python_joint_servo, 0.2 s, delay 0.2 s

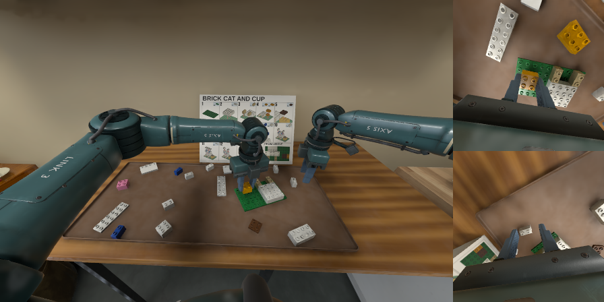R joints 103 34 -108 81 -78 81 -40, 540 -198 74, 0 0 -100, -99 11 0, 42. L joints 94 12 -98 83 -86 84 97, 478 3 49, 1 1 -100, 45 -89 -1, 30. Torso joints 411. Base. Camera 116 14 441, 81 13 -57, 16 -99 0
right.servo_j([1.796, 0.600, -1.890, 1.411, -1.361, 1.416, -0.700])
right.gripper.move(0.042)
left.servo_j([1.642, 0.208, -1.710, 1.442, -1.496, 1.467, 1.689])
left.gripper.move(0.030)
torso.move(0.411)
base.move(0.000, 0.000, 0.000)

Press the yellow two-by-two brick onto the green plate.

right.servo_j([1.793, 0.608, -1.887, 1.407, -1.361, 1.423, -0.754])
left.servo_j([1.642, 0.205, -1.709, 1.437, -1.495, 1.468, 1.691])
left.gripper.move(0.000)
